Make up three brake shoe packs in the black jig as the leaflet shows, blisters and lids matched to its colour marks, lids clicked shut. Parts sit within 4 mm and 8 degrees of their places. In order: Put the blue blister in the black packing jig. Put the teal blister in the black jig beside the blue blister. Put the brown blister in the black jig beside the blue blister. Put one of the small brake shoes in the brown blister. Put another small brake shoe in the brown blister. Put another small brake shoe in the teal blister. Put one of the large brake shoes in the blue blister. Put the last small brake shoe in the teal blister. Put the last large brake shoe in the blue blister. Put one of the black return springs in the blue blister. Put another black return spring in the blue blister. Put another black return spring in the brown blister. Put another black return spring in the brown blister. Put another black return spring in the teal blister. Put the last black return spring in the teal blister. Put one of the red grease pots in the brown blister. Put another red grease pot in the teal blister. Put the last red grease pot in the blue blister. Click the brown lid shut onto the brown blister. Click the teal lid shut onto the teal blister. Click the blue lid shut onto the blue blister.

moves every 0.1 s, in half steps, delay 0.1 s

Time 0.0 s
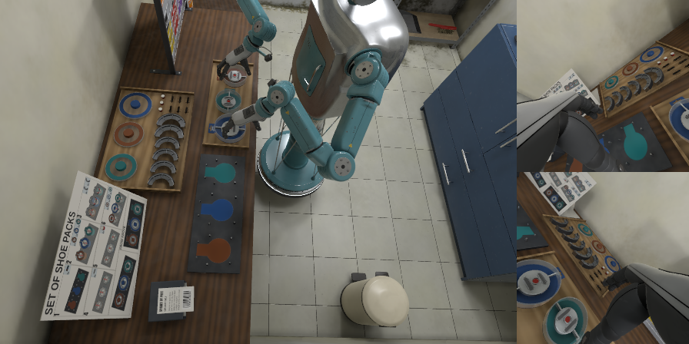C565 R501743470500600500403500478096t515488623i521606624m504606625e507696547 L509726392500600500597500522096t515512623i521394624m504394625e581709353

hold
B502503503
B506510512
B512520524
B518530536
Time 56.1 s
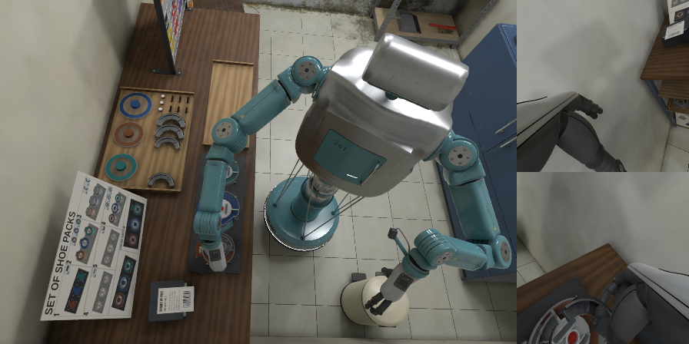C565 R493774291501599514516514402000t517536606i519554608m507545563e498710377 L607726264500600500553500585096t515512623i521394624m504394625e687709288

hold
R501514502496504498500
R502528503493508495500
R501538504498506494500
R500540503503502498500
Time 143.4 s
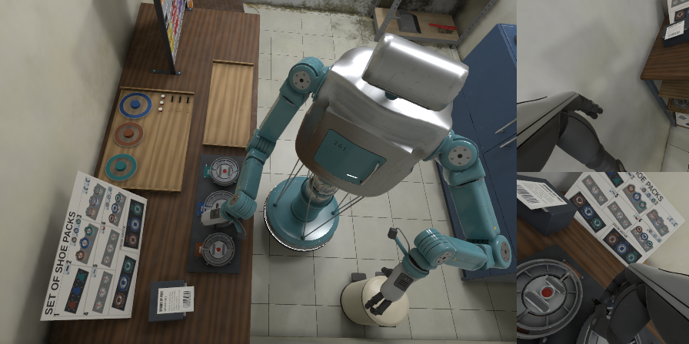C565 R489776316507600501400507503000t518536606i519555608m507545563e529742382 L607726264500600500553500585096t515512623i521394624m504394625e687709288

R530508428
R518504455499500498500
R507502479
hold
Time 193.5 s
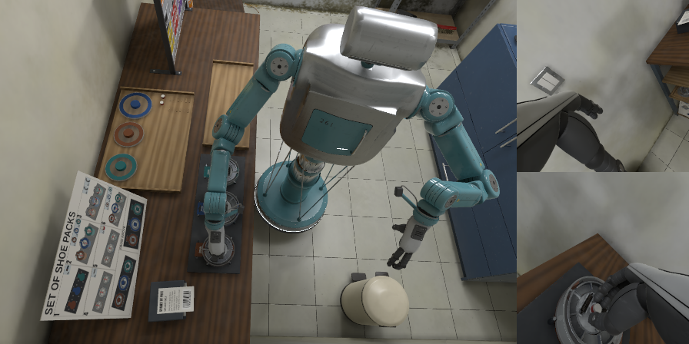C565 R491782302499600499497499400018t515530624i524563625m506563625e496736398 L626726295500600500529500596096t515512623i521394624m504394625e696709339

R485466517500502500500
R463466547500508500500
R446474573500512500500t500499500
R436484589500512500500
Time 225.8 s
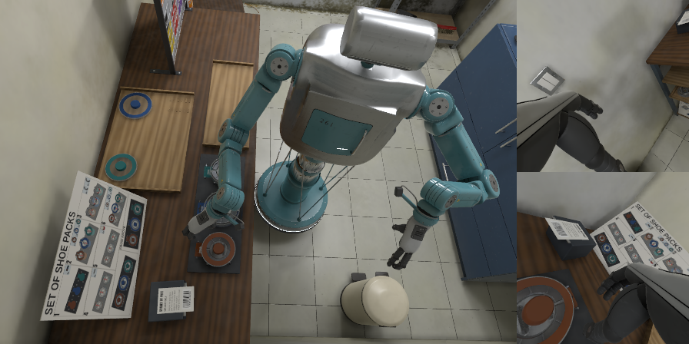C565 R474767316498600500408498461050t515514624i524579625m506579625e501738395 L626726295500600500529500596096t515512623i521394624m504394625e696709339

R404492579500514500500e456492560
R404494579500514500500e460492559
R406496577500514500500e463488557
R406496577500514500500e467486554
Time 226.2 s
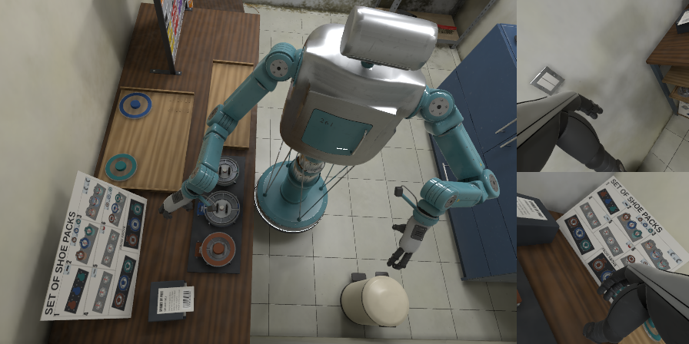C565 R453765333498600500405498470050t515514624i524579625m506579625e491736409 L626726295500600500529500596096t515512623i521394624m504394625e696709339

R404498579501514502500e470484552
R405502580501516502500e473482550
R404504579500516500500
R404506579500514500500
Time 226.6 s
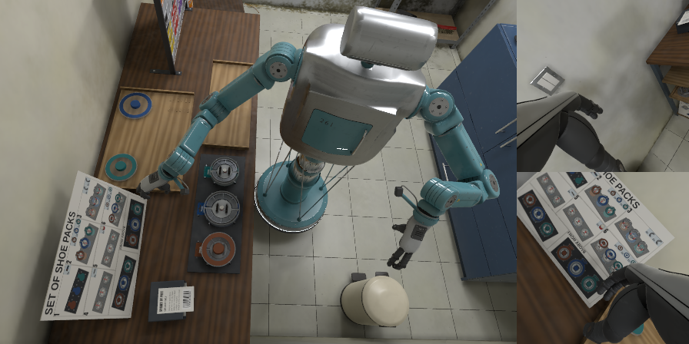C565 R429765352498600500402499482050t515514624i524579625m506579625e483732422 L626726295500600500529500596096t515512623i521394624m504394625e696709339

R406512577500514500500
R407518576498514501500
R408524578498514501500
R408528578501514502500
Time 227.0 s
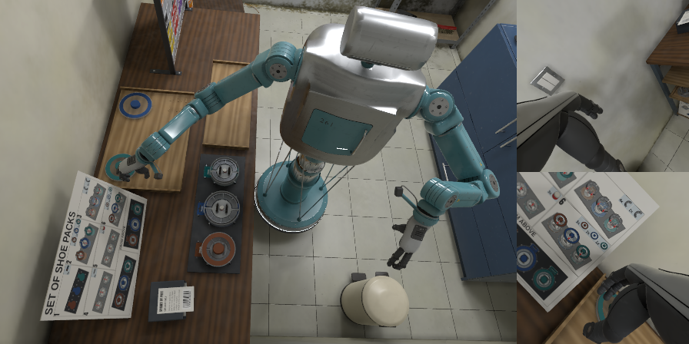C565 R411768366499600500400499491050t515514624i524579625m506579625e480729427 L626726295500600500529500596096t515512623i521394624m504394625e696709339

R412530572501514502500
R420530566501512502500
R439522551500508503500
R461514531498506501500
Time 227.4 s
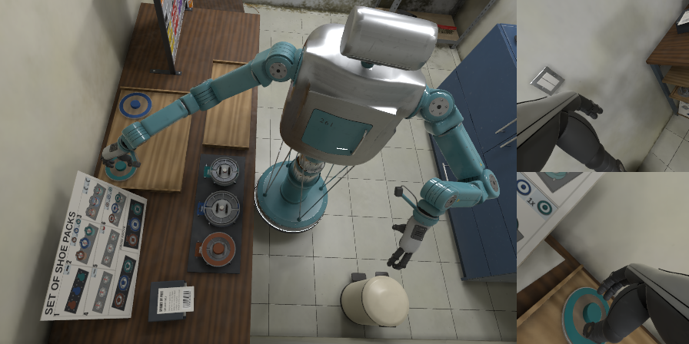C565 R392775382499600500400499501050t515514624i524579625m506579625e475723426 L626726295500600500529500596096t515512623i521394624m504394625e696709339

R483506514
R495502504
R500502500501500502500
hold
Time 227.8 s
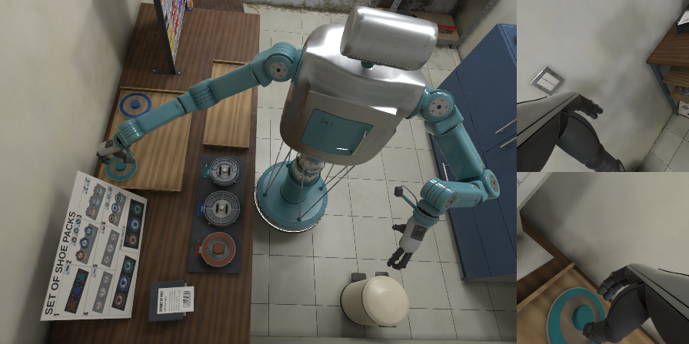C565 R389775384499600500400499503050t515514624i524579625m506579625e475722425 L626726295500600500529500596096t515512623i521394624m504394625e696709339

hold
R502510499
R502522499
R501534502
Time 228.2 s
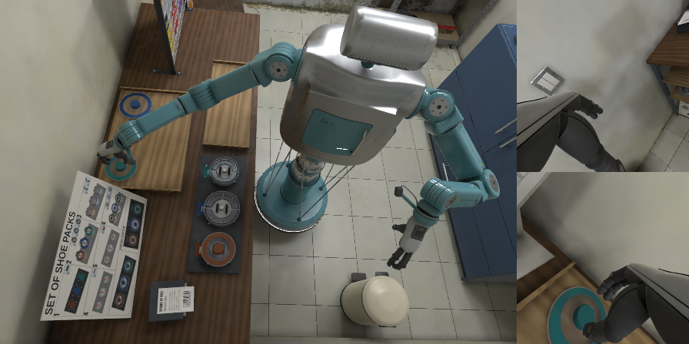C565 R390777384498600500400498502050t515514624i524579625m506579625e475722425 L626726295500600500529500596096t515512623i521394624m504394625e696709339

R501540502
R501536502
R502528499
hold
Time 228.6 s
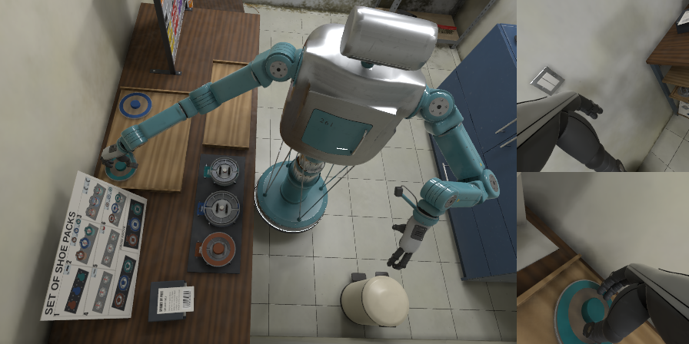C565 R390785384498600500400498503050t515514624i524579625m506579625e476723423 L626726295500600500529500596096t515512623i521394624m504394625e696709339

R500504500
hold
Rt500505500i500495500m500495500
hold
Rt500505500i500495500m500495500
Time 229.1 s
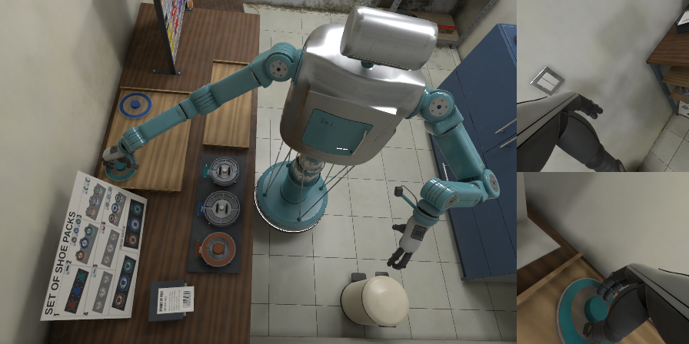C565 R390786384498600500400498503046t515516624i524577625m506577625e476724422 L626726295500600500529500596096t515512623i521394624m504394625e696709339

Rt500504500i500496500m500495500
Rt500504500i500496500m500495500
Rt500504500i500496500m500495500
Rt500499500i500496500m500501500
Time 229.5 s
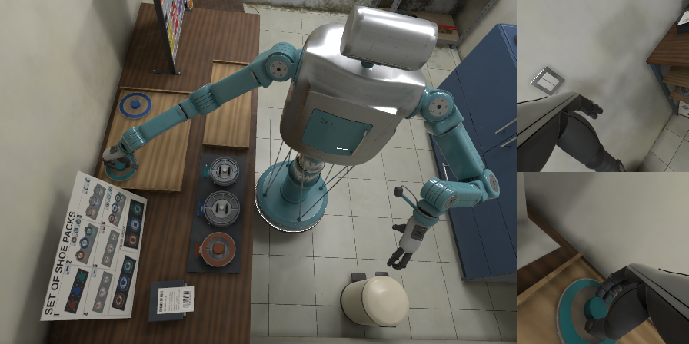C565 R390786384498600500400498503036t515520625i524571625m506571625e476724422 L626726295500600500529500596096t515512623i521394624m504394625e696709339

Rt500504499i500499500m500498499
Rt501512497i499496499m500495498
Rt501519496i499494499m500492498
Rt501514497m500493498
hold
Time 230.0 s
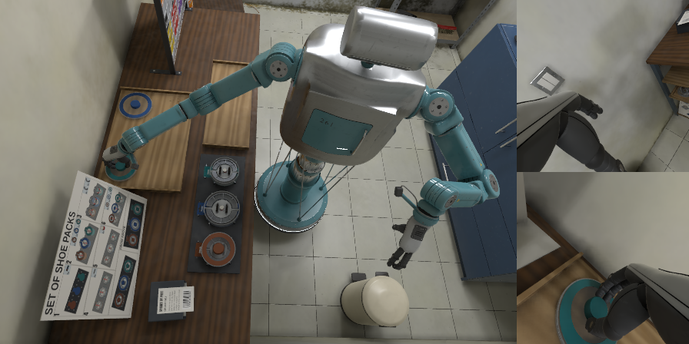C565 R390786384498600500400498503034t515522624i524571626m507571625e476724422 L626726295500600500529500596096t515512623i521394624m504394625e696709339

hold
R500484500
R500464500
R506436501
R517418499500496500500e493490549
